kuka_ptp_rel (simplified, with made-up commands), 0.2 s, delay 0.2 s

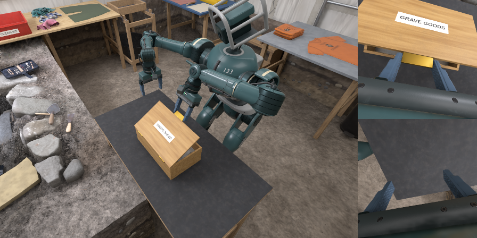R joints 104 57 -88 117 103 -99 -28, 388 -226 151, 0 1 -100, 100 -1 0, 100. L joints 122 29 -98 120 -87 83 -90, 411 66 198, 43 0 -90, -1 -100 0, 60. Torso joints 268. Base. Camera 824 592 837, -43 -56 -71, -79 61 0

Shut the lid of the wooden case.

R: PTP_REL {A1 0.02, A2 0.03, A3 0.01, A4 0.05, A5 0.01, A6 0.00, A7 0.02}
L: PTP_REL {A1 -1.79, A2 -0.46, A3 -1.50, A4 1.66, A5 -2.75, A6 -0.96, A7 2.43}
L: GRIP(53.6)
